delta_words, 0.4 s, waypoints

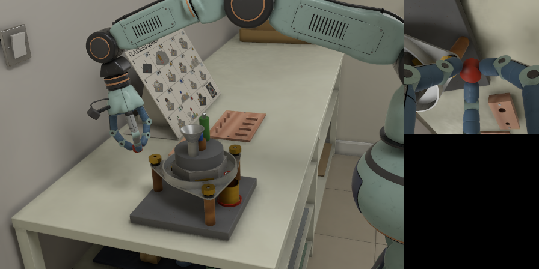R -186 497 1055, 19 98 -10, -30 15 94, 20, tips 0 -20 146, 15 9 145, -15 9 145. Base. Camera 647, -2 41 91, 100 5 0

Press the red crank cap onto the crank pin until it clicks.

R right 69 up 92 away 8 ccw 4 tipright 1 close 15t500504499i497498499m504497499 B500500500
